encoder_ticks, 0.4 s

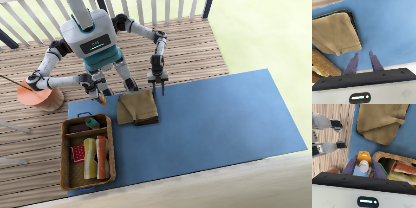R joints 106 35 -93 99 -75 95 -12, 452 -144 197, 0 0 -100, 97 -24 -1, 51. L joints 82 38 -58 80 72 -91 14, 634 225 217, 39 -16 -90, 38 92 0, 42. Torso joints 328. Base. Camera 1082 -11 1296, -34 16 -93, 48 88 -3
3259,2451,993,3174,1190,3123,1909,51,2982,2481,1383,2960,2865,1018,2205,42,328,0,0,2048

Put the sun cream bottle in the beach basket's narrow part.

3258,2448,991,3050,1173,3151,1810,48,2982,2481,1383,2960,2866,1018,2205,42,328,0,0,2048
